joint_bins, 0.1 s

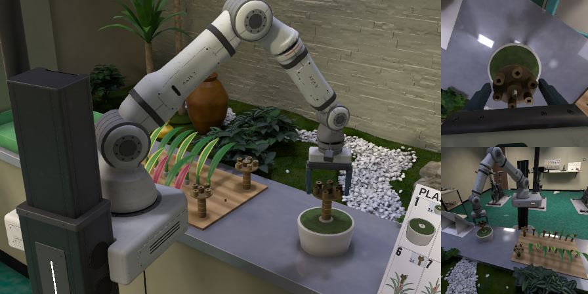R joints 40 46 98 0 35 119, 487 -360 177, 0 0 -100, -36 93 1, 92. Torso joints 484. Base. Camera -988 -831 999, 80 44 -41, 47 -88 -2

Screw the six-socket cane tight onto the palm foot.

128 127 129 129 127 81 214 128 128 128 128
